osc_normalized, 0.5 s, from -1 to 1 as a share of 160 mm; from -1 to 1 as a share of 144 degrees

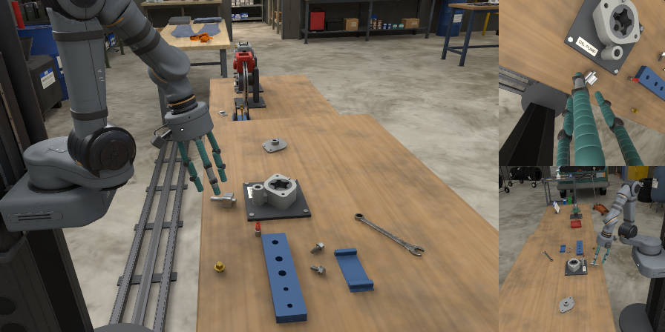R 403 9 59, 25 -7 -97, 93 -26 26, 58. Base. Camera 438 -808 525, 6 89 -46, 100 -8 -3

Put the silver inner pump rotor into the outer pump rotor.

[-0.003, 0.001, -0.009, 0.000, 0.000, 0.000, 0.10, 0.000, 0.000, 0.000]
